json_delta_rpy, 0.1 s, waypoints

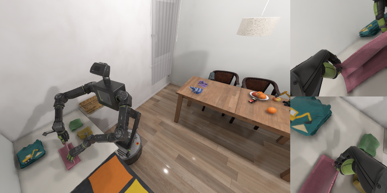R 529 -212 836, 23 33 -92, -20 -91 -37, 0, tips 16 41 124, 21 53 126, 3 49 126, -12 47 121, -28 49 109. L 574 6 834, 49 -21 -85, -78 33 -53, 0, tips 17 -44 122, 22 -58 125, 4 -56 124, -12 -53 122, -28 -55 110. Base. Camera 636 794 1774, -69 -43 -58, -50 86 -4

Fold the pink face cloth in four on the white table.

{"right": {"position": {"x": -30.2, "y": 8.6, "z": -34.0}, "rotation": {"roll": 0.0, "pitch": 0.1, "yaw": 0.2}, "thumb": {"thumb_x": 1.7, "thumb_y": 21.0, "thumb_z": -8.9}, "index": {"index_x": -1.3, "index_y": -13.1, "index_z": -5.3}, "middle": {"middle_x": 1.4, "middle_y": -7.3, "middle_z": -4.3}, "ring": {"ring_x": 0.1, "ring_y": -0.4, "ring_z": -0.3}, "little": {"little_x": 0.5, "little_y": 0.8, "little_z": 0.0}}, "left": {"position": {"x": -24.3, "y": 6.2, "z": -34.7}, "rotation": {"roll": -0.2, "pitch": -0.1, "yaw": 0.0}, "thumb": {"thumb_x": 0.2, "thumb_y": -14.2, "thumb_z": -6.2}, "index": {"index_x": -1.0, "index_y": 11.4, "index_z": -4.1}, "middle": {"middle_x": 0.2, "middle_y": 2.8, "middle_z": -1.4}, "ring": {"ring_x": 0.0, "ring_y": 0.1, "ring_z": 0.0}, "little": {"little_x": 0.1, "little_y": 0.0, "little_z": 0.0}}, "base": {"forward": -0.2, "left": 0.2, "turn_left": 0.0}}
